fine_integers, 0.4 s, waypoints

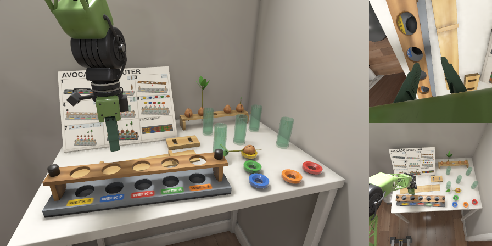R 761 43 127, 0 0 -100, 86 51 0, 47. Base. Camera 323 -252 402, 89 21 -40, 23 -97 -1
76122,4319,12657,-15516,-27264,-30,4739,0,0,0

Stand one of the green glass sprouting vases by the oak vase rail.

82782,-3669,12734,-15755,-27185,49,5727,-8,-22,4
